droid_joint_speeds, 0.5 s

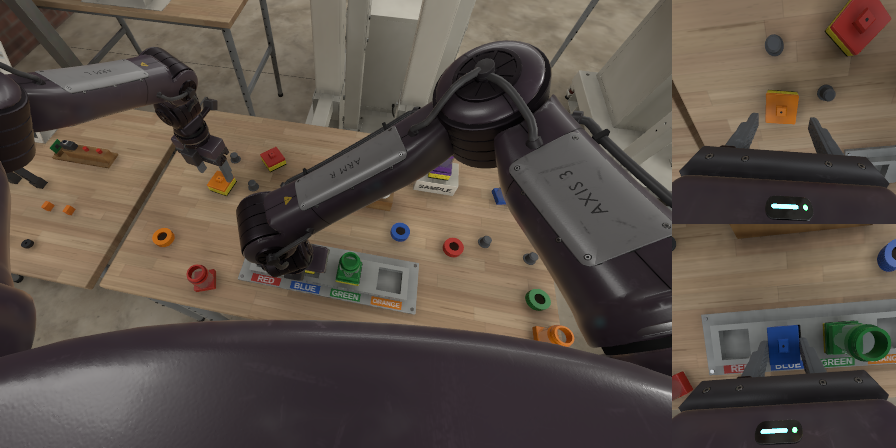R joints 90 -13 -120 96 -69 -20 29, 363 80 75, 32 -5 -95, -15 -99 0, 43. L joints 89 33 -124 56 -60 18 -82, 593 336 72, 0 -1 -100, -34 -94 1, 72. Torso joints 932. Base. Head 2 62. Camera 123 6 694, 47 2 -88, 4 -100 0

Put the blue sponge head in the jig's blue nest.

[-0.03, -0.02, -0.02, -0.04, 0.02, -0.01, -0.01, 0.63, -0.02, -0.03, -0.02, -0.08, 0.01, 0.04, -0.04, 0.35, 0.000, 0.000, 0.000, 0.000, 0.00, 0.00]
